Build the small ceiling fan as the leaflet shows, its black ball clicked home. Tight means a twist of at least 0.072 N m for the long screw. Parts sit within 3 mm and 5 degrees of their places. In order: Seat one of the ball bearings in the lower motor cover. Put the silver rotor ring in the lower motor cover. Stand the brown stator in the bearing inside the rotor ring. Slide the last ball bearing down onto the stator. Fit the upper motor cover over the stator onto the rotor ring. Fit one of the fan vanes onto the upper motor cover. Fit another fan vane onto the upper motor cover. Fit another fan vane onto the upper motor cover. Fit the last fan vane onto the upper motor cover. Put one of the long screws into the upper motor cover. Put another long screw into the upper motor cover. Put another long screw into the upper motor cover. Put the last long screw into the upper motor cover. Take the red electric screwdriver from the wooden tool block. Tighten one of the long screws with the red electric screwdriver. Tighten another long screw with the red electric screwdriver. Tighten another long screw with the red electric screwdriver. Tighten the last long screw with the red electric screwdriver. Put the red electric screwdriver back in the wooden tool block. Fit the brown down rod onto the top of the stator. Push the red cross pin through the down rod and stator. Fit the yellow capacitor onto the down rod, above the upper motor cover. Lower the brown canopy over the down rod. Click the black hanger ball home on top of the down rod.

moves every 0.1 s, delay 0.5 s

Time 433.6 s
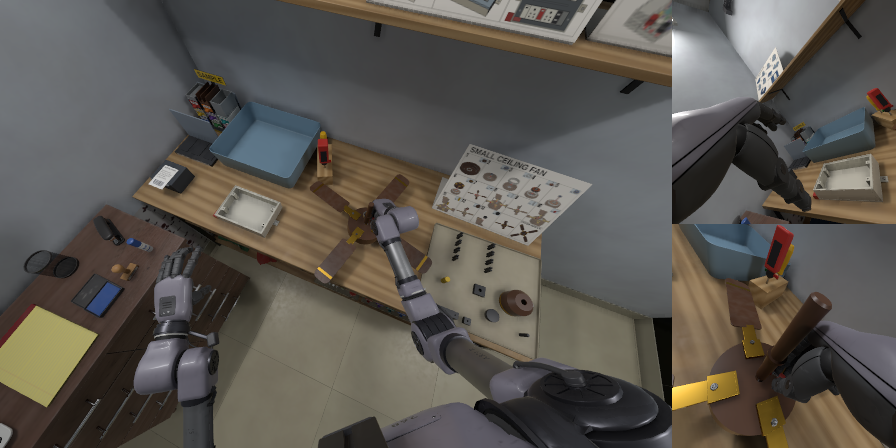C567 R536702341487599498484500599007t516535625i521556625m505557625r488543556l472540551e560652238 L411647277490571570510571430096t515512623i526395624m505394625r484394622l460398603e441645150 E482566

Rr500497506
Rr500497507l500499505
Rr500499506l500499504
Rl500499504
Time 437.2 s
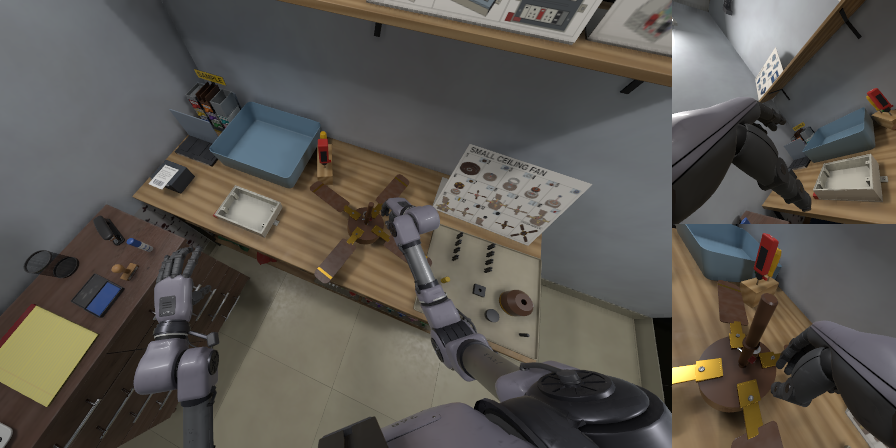C567 R547693337487599498484500599020t515529625i522564625m505564625r489540566l473538559e571652235 L411647277490571570510571430096t515512623i526395624m505394625r484394622l460398603e441645150 E482566

Rt500499500i500502501m500501500
Rt500490502i501512503m500507502r500499505l500500501
Rt500476502i502527502m500521503r500501524l501497514
Rt500465499i503532499m500531501r499527550l499510539
Rt501468496i503528496m500532498r496554550l492543547
Ri502517496m500523497r495563529l487564529
Rt500491498i501508498r496543506l489551507
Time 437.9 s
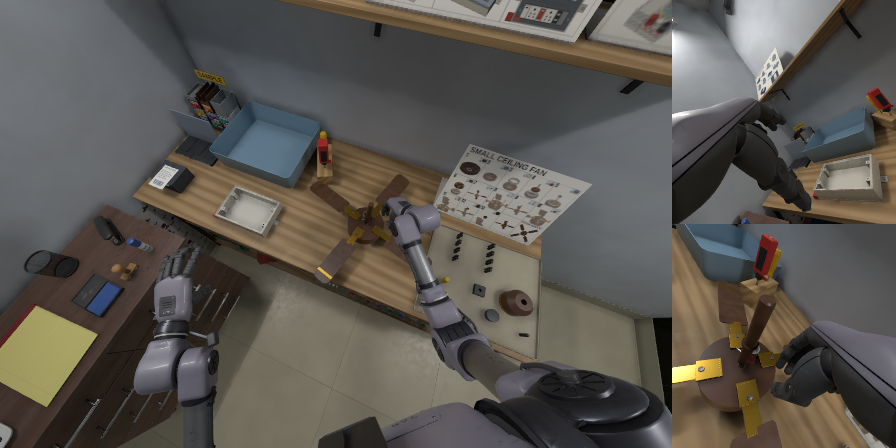C567 R548692337487599498484500599021t515529625i522566626m505565625r489540566l473538559e572652235 L411647277490571570510571430096t515512623i526395624m505394625r484394622l460398603e441645150 E482566

Rr498519498l495524495
Rt500499500r499506499l498509496
hold
R503500497499498500500t500508501i500496501m500496500r500497500l500498501
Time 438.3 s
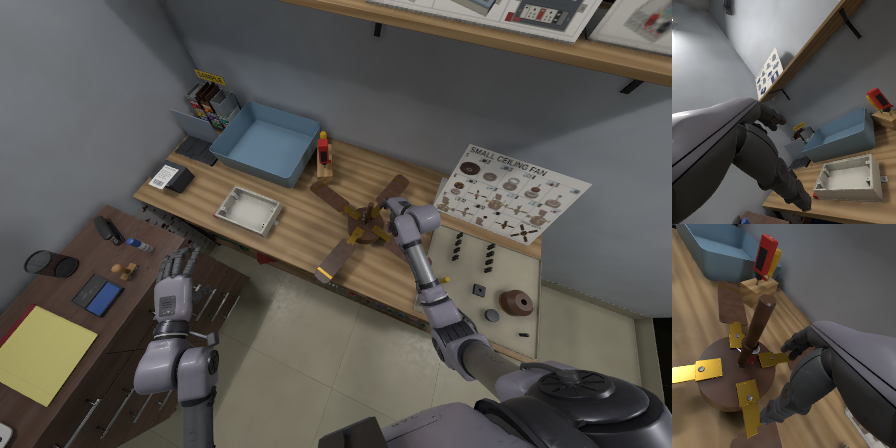C567 R548692337487599498484500599091t515493624i525601626m505598626r487575622l469560607e572652235 L411647277490571570510571430096t515512623i526395624m505394625r484394622l460398603e441645150 E482566

R509501492499495500500t500511501i499493501m500492500r501493500l502493503
R518503485499490501500t500513501i499491501m500490500r501490500l502491504
R523505479499486501500t500512500i499490500m500489500r501489500l502493503
R527505477499483502500t500511500i499490500m500489500r501489500l501494502
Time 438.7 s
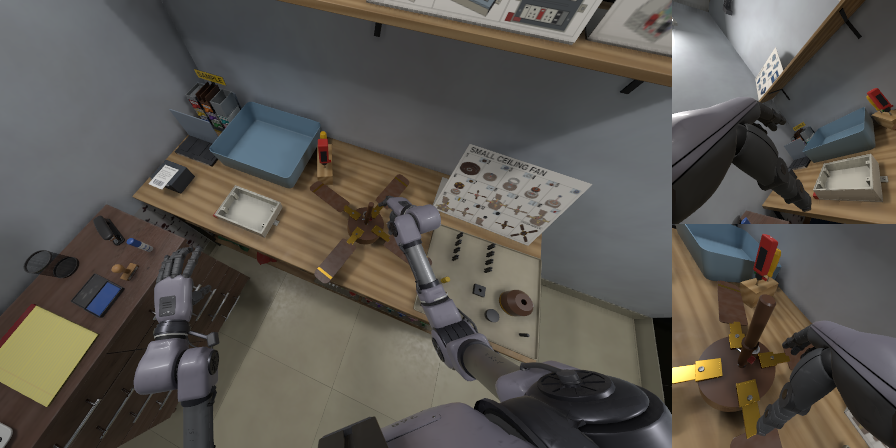C567 R548692337487599498484500599096t515488623i526606624m505606625r484605622l461600604e572652235 L411647277490571570510571430096t515512623i526395624m505394625r484394622l460398603e441645150 E482566

R528505475498482502500t500511500i499490500m500489500r501489500l502493502
R529505475498482502500t500511500i499490500m500489500r501489500l502491501
R529505475498483502500t500512500i499489500m500489500r501489500l502490500
R529505474498482502500t500511500i499489500m500489500r501489500l502490500
